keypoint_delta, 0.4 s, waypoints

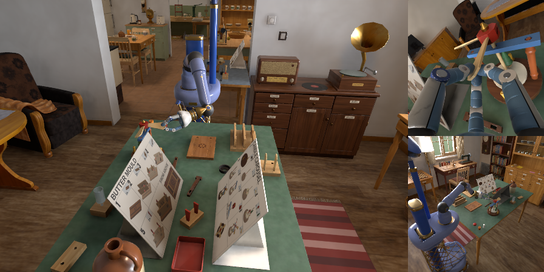R -200 606 1180, -89 19 -40, -4 87 49, 0, tips 0 -11 146, 6 4 146, -6 4 146. Base. Camera 801, 1 49 87, 100 -1 0

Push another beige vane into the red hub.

R500511503501493498500485494t500513493i486491490m514491490 B500500500
